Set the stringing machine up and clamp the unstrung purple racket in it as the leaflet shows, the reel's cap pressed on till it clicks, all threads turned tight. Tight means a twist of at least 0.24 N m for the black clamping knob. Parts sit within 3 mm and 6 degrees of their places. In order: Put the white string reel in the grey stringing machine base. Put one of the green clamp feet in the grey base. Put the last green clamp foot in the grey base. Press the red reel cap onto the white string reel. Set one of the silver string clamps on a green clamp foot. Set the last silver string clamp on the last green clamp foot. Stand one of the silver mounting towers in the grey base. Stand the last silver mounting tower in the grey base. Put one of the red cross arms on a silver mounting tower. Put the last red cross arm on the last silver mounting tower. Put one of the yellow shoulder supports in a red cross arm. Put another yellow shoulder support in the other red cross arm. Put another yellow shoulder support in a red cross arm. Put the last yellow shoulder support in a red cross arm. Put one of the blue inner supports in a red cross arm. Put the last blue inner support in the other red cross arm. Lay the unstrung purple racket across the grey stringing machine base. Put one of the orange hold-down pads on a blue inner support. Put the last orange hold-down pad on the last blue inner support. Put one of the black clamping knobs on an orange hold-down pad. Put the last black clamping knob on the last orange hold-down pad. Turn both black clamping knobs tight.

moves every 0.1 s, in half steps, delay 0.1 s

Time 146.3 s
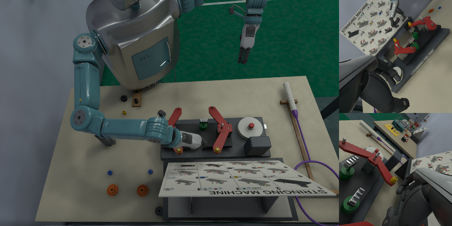C561 R503696315503600501600497491019t516523606i517571607m507544574e409663332 L565677411500600500516500599040t515481624i524426625m506426625e574644505

R390518509503490501500
R390518509501492502500
R390516509501492502500
R390516509501490502500
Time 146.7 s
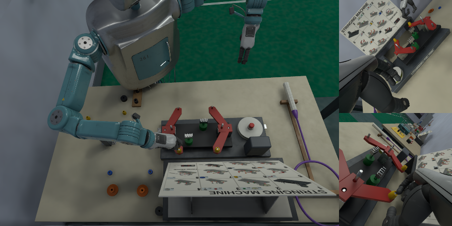C561 R480699317502600502600498497019t516523606i517571607m507544574e387664334 L565677411500600500516500599040t515481624i524426625m506426625e574644505

R392516508503490501500
R394518507503492501500
R396528508501492502500
R403540506500492500500
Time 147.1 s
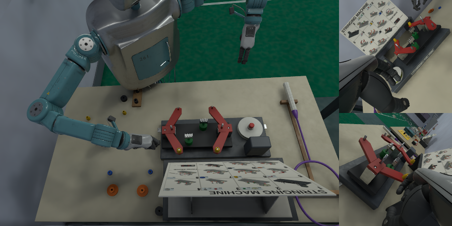C561 R457702319502600502600498503019t516523606i517571607m507544574e367661342 L565677411500600500516500599040t515481624i524426625m506426625e574644505

R421562506500492500500
R445578504501492502500
R470580503501492502500
R487568501500494500500
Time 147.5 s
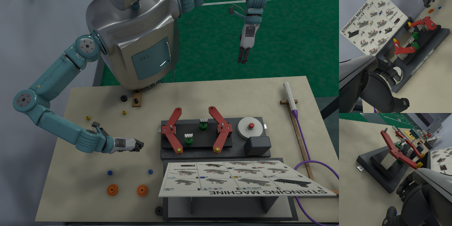C561 R440714320502600502600498509019t516523606i517571607m507544574e355658350 L565677412500600500516500599040t515481624i524426625m506426625e574644505

R496540500
hold
hold
R501500502
